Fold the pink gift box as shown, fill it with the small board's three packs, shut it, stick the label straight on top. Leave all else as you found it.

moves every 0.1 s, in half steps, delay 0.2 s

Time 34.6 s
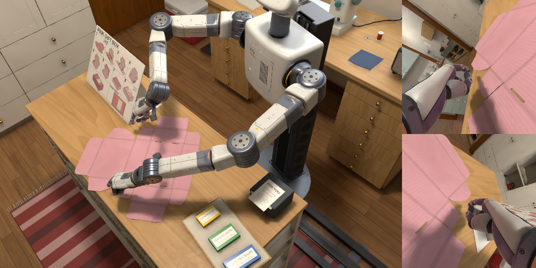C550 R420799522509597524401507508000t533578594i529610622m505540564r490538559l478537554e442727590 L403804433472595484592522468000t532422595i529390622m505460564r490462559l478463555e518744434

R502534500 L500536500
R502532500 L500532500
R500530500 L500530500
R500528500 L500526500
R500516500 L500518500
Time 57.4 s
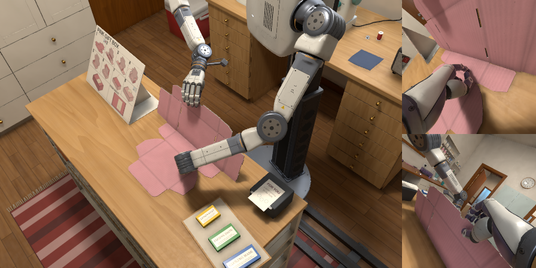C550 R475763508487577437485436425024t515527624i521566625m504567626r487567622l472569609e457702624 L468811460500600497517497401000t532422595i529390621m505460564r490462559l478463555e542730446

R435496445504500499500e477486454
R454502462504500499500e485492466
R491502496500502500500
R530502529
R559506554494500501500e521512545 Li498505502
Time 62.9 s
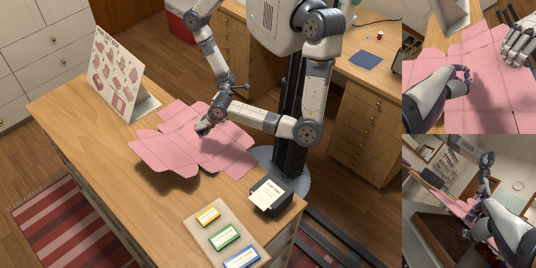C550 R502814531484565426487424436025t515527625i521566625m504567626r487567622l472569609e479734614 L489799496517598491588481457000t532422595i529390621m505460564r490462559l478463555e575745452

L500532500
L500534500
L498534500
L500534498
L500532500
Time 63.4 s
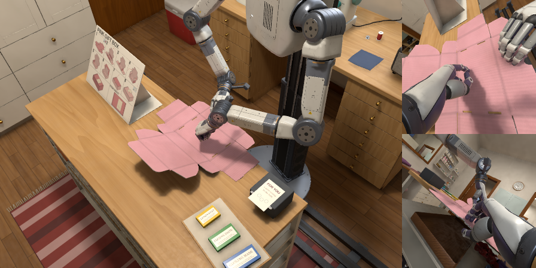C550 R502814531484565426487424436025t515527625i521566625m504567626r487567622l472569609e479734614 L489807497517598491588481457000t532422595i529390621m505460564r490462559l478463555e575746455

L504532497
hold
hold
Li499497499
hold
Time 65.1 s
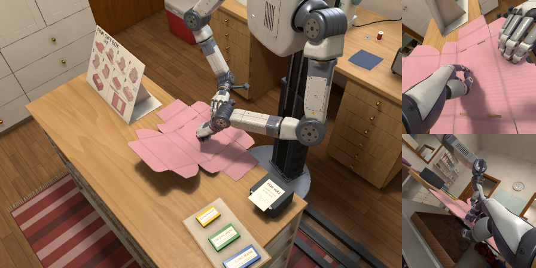C550 R502814532484565426487424436025t515527625i521566625m504567625r487567622l472569609e479734614 L488809497511599494589488456000t532422595i529391622m505460564r490462559l478463555e577746455

R475438497511500496500t500501500 Li499497499
R470440483513504495500t500503500 Li499502501
R466444474514504497500t500505500
R459456465514506497500t500507500 Li500506503
R449468459516506497500t499506499i500498500m500498500r500498500l500498500
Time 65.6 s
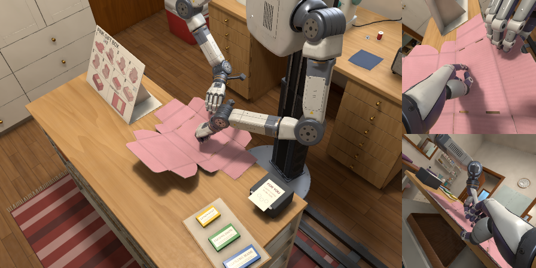C550 R497801531485573433485431429034t516520625i521568625m504568625r487569622l472571609e472724622 L488810497512599494589487456000t532422595i529381617m505460564r490462559l478463555e577746455

R444486454518506497500t499511498r500494500l500494500e475480485 L504518497494500489500i500508504
R445502456520506496500t499521495i500493498m500496499e475486474 Li500510504
R452516460519506494500t500528492i500489497m500495498 Li501512505
R463522466517504495500t500528491i500489497m500495498
R473522475514504497500t499515495i500496499m500498499 Li501512505
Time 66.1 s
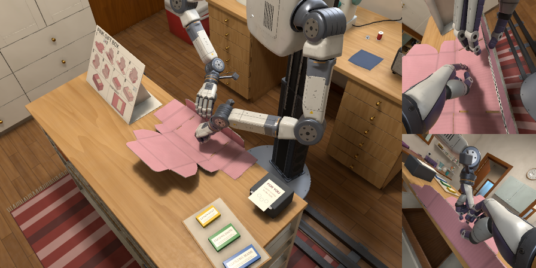C550 R487797522485582445479443420022t518527624i521563624m504565625r487563622l472565609e466717622 L488810497512599494589486457000t532422595i528380617m505460564r490462559l478463555e576746455

R481524485510502498500t498510497i500492498m500496499r500496500l500496500
R484522491508502498500t497500501i500494499m500497500 Li500514506
R487520494508502498500t498496503i500497500m500499501r500501500l500501500 Li500515506
R489516498t498498502r500505500l501505500 Li500516507
Rt498496502 Li500517507
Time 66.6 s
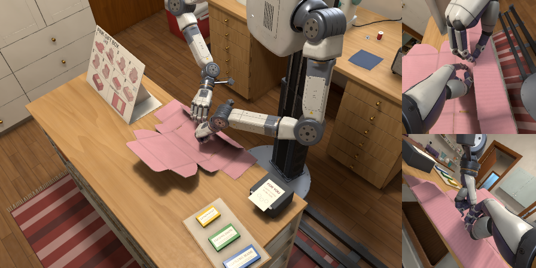C550 R482801518487588454476452416000t518547618i521558624m504559623r487559622l472561609e464718617 L487810497512599494589486457000t532422595i530381617m505460564r490462559l478463555e576746455

Rt497492504i499500500m500502501 Li500519507
Rt497489504i499501500r500496500l500496500 Li499522507
Rt497487505i500502501m500502501r500499500l499500500 L509520496i499523507
Rt497486505m500502500r500501500l500501500 Li499523507
R496506503500500500500i500502501
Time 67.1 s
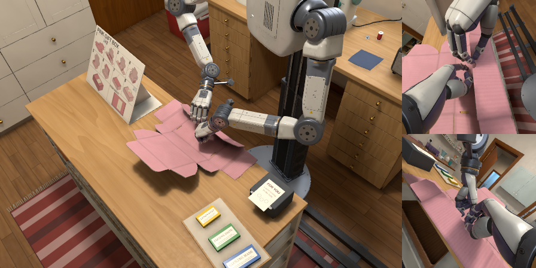C550 R482801518487588455476453415000t518547619i521560624m504561625r487562622l473564609e464718616 L487809497512599494589487457000t532422595i529384619m505460564r490462559l478463555e576746456

R504488511493498503500t497485504i500503500m500502500r500502500l500502500 Li499523507
R514466520485498505500t497484504i500506500m500504500r500504500l500504500 Li499524507
R521448523481496506500t498487502i500506500m500505500r500504500l500504500e505484538 Li498525507
R527440525480496504500t498491501i500505500l500503500e503480536 Li498526507
R534446528482496503500t498495500 Li498526506
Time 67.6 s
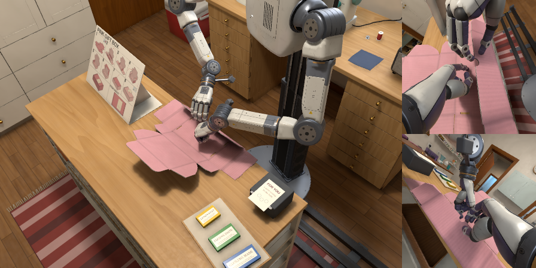C550 R484796520485585449478447418020t517530624i521565625m504565625r487567622l472569609e464717620 L487809497512599494589487457000t532422595i530386619m505460564r490462559l478463555e576746456

R539460531484496503500 Li498527506
R539478531488496502500t499500500 Li498527506
R532490527492496502500t500501500
R519498515 Li497523505
R507502505
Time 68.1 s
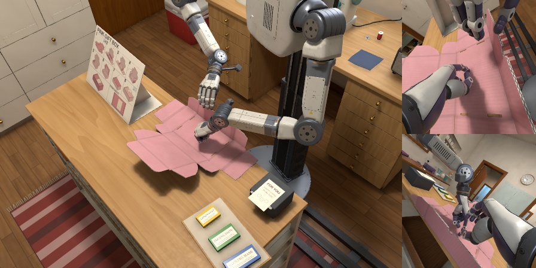C550 R492785527485577438482436425030t515524624i521568625m504568625r487568622l472571609e467713629 L487809498511599495589488457000t532422595i530391621m505460564r490462559l478463555e576747455

Rt500501500
Li497522505
Li497521505
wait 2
R499500496 Li498521504
Li498520504
hold
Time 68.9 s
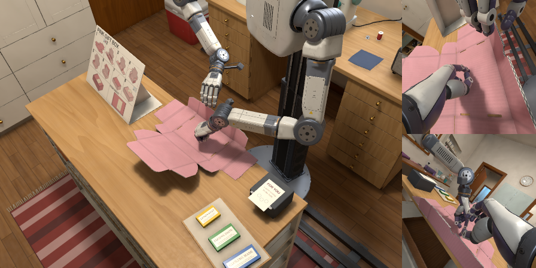C550 R494785529485576437483435426028t515525624i521568625m504568625r487568622l472571609e467713630 L487809498511599495589488456000t532422595i529392622m505460564r490462559l478463555e576747455

hold
R489486516 L511496492491498487500i497519504
R474472534502502500500t500493500i500507500m500507500r500507500l500507500 L506468491493494487500
R452474538511506496500t500486500i500514500m500514500r500514500l500514500 L499442482497494493500i498516503
R439486532521510492500r500512500e492444532 L496428470500498500500i501491498
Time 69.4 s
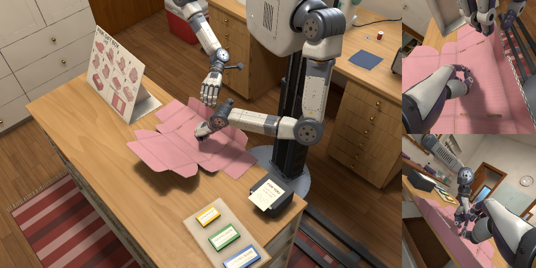C550 R494784529485576437483435426028t515525624i521568625m504568625r487568622l472571609e467713631 L487808497512599494589486457000t532422595i528397623m505460564r490462559l478463555e576747455

R428496526528514488500r500507500e488446523 L511444439503508507500i502483496
R425502523530516486500e487450515 L524468412509516513500i502483496
R424504519532516486500e488456512 L534486392513520516500i501490497
R424504519532514488500e487458505 L535488387514520518500
R425504521532514488500e481458498 L535490387514520518500
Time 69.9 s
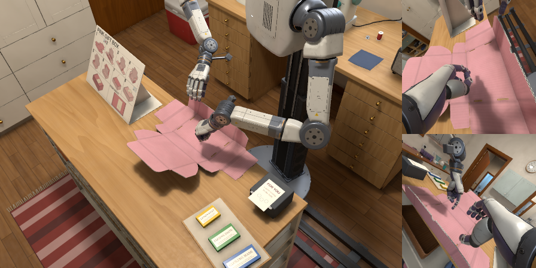C550 R480781537486586450473448419055t515512624i521582625m504582625r487582622l472584609e466699639 L488796489511599494589487456000t532422595i528397623m505460564r490462559l478463555e581741445

R425506523530516488500e473456485 L534490392514522518500
R423508523532516486500e469456477 L534490390514522518500
R423508521532516486500e471460475 L531488388514520518500e539454468
R428512518532516488500e472470469 L531490388514520518500
R434520519530516488500e473480464 L528494391514520518500
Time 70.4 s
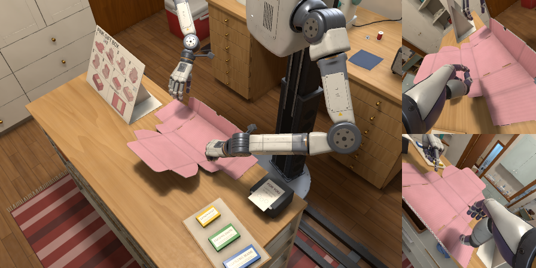C550 R459783544492598480457478413056t515511624i521582625m504582625r487583622l472584609e460688637 L497793459495600506579508439000t532422595i529390621m505460564r490462559l478463555e595724427

R452536513523510492500e479500467 L507504401512512518500
R467554510513506493500 L483520412511502516500
R485574507 L455538423511490514500
R494582503 L437548429510484512500
R500586502 L433554436509482513500
